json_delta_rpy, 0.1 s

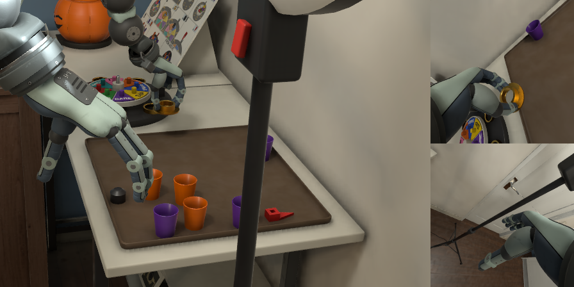R 425 -366 357, 0 0 -100, 100 0 0, 81, tips 13 -10 103, 18 89 104, 3 90 105, -11 90 102. L 383 438 99, 0 -1 -100, -75 -66 0, 31, tips 12 -14 105, 20 -58 106, 5 -58 105, -9 -36 47. Base. Camera 583 -974 707, -6 90 -44, 99 9 6

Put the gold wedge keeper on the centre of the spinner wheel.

{"left": {"position": {"x": -13.8, "y": 17.8, "z": 2.3}, "rotation": {"roll": 0.2, "pitch": 0.0, "yaw": 0.4}, "grip": 0.21}}
